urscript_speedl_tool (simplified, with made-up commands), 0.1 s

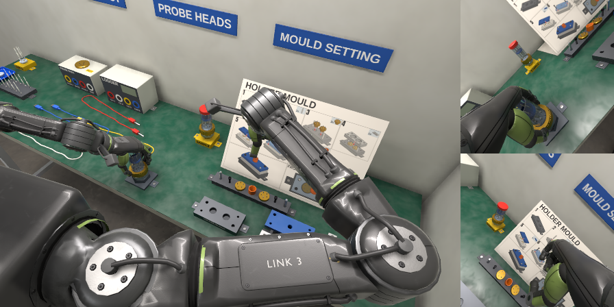R 76 513 505, 0 100 0, 26 0 97, 28, tips 16 17 106, 16 76 108, 6 44 74, -10 41 66, -21 39 59. L -280 677 563, 1 100 0, -67 0 -74, 49, tips 15 -18 124, 21 -82 125, 4 -82 125, -13 -77 121, -28 -79 110. Camera 738, 1 73 68, 100 -2 0

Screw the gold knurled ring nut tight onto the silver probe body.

right: speedl(in_tool([0.000, 0.000, 0.000, 0.00, 0.00, 0.00]), a=5)
right: rq_move(181)
right: set_thumb([0.000, 0.000, 0.000])
right: set_index([0.000, 0.000, 0.000])
right: set_middle([0.000, 0.000, 0.000])
right: set_ring([0.000, 0.000, 0.000])
right: set_little([0.000, 0.000, 0.000])
left: speedl(in_tool([-0.001, 0.013, 0.000, -0.10, 0.01, 1.66]), a=5)
left: rq_move(164)
left: set_thumb([0.000, 0.000, 0.000])
left: set_index([0.000, 0.000, 0.000])
left: set_middle([0.000, 0.000, 0.000])
left: set_ring([0.000, 0.000, 0.000])
left: set_little([0.000, 0.000, 0.000])
